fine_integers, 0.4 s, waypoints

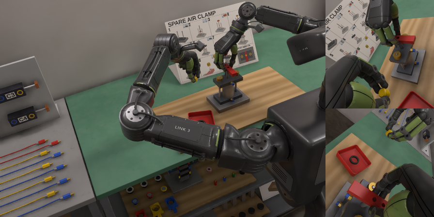R 531 3 186, -3 -1 -100, -2 100 -1, 17, tips 16 30 124, 23 63 126, 7 63 125, -10 43 56, -22 42 51. L 483 172 224, -12 -12 -99, -72 69 1, 11, tips 15 -33 124, 24 -59 125, 6 -58 126, -10 -43 56, -22 -42 51. Base. Camera -442 588 910, 75 -22 -63, -38 -92 -12
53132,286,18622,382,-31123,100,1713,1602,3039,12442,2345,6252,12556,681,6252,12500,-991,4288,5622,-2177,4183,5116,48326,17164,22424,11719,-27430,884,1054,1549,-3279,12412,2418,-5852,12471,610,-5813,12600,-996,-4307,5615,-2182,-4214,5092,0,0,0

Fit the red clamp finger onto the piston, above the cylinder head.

53125,314,17606,382,-31122,103,221,1671,4138,12143,2280,5559,12364,608,5791,12329,-1008,4275,5598,-2113,4095,5180,48320,17165,22431,11719,-27431,891,0,1556,-4172,12176,2345,-5512,12349,586,-5213,12360,-1018,-4256,5579,-2117,-4127,5155,3,-2,0
